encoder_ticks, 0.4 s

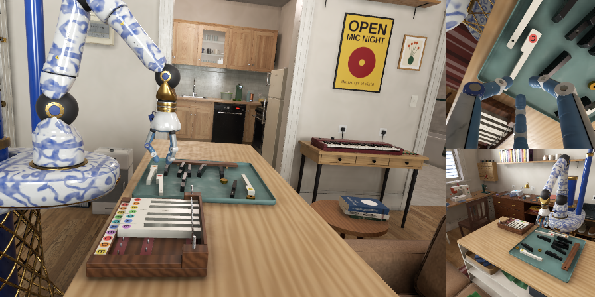R joints -13 7 -19 130 2 43 -11, 382 -31 964, 1 -1 -100, 100 7 1, 30, tips 0 -23 146, 20 12 146, -19 11 146. Torso joints 529. Base. Camera 431 -933 1209, 14 97 -22, 99 -13 8
1895,2124,1828,3531,2074,2537,1917,30,0,-23,146,20,12,146,-19,11,146,529,0,0,2048

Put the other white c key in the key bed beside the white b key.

1897,2186,1849,3562,2115,2450,1901,30,0,-23,147,20,12,146,-19,11,146,529,0,0,2048
